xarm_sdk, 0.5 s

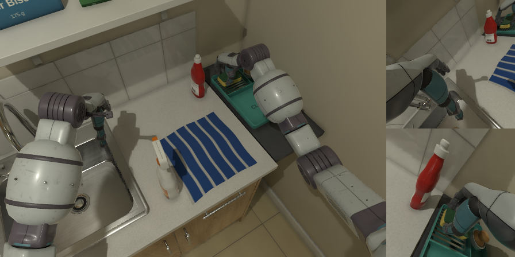R 882 -507 79, 12 -2 -99, 99 -10 12, 47, tips 22 22 153, 30 89 155, 5 89 155. L 845 56 229, 0 0 -100, -87 49 0, 119, tips 21 14 152, 30 -130 154, 6 -130 154. Base. Camera 250 103 934, 47 -32 -82, -59 -81 -3
right.set_servo_cartesian([882.0, -507.1, 79.1, 172.9, 0.2, 84.2])
right.set_gripper_position(332)
right.move_thumb(21.8, 21.9, 153.2)
right.move_index(29.6, 88.7, 154.8)
right.move_middle(5.3, 88.9, 155.0)
left.set_servo_cartesian([845.2, 56.3, 228.8, 179.9, 0.0, -119.3])
left.set_gripper_position(850)
left.move_thumb(21.4, 13.5, 151.9)
left.move_index(29.9, -129.6, 153.6)
left.move_middle(5.8, -130.1, 154.5)
base.move(0.0, 0.0, 0.0)

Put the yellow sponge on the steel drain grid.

right.set_servo_cartesian([881.0, -508.3, 60.2, 172.9, 0.2, 84.2])
right.set_gripper_position(221)
right.move_thumb(21.9, 26.4, 153.4)
right.move_index(29.6, 86.6, 154.3)
right.move_middle(5.4, 86.9, 154.4)
left.set_servo_cartesian([845.7, 56.3, 228.3, 179.9, 0.0, -119.3])
base.move(0.1, -0.1, 0.0)
